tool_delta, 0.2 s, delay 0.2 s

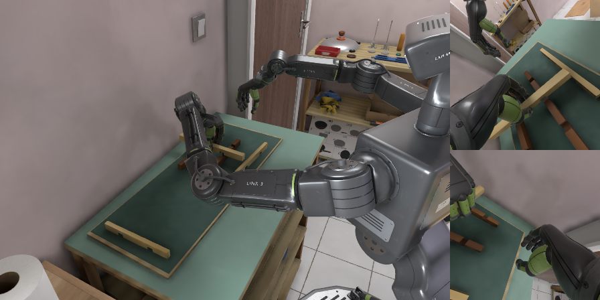R 80 585 1154, 0 100 -2, -82 1 57, 30, tips 16 25 124, 21 70 125, 4 70 125, -12 70 122, -27 72 110. L -45 642 994, -2 100 2, -60 0 -80, 13, tips 15 -30 124, 21 -59 125, 4 -58 126, -13 -55 122, -27 -54 110. Base. Camera 703, -1 56 83, 100 1 0

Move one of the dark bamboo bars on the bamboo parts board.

R501500500t500500500i500501500m500500500r500500500l500500500 L502501512500497499487t499486496i499507498m500503499r501504498l500500500 B500500500
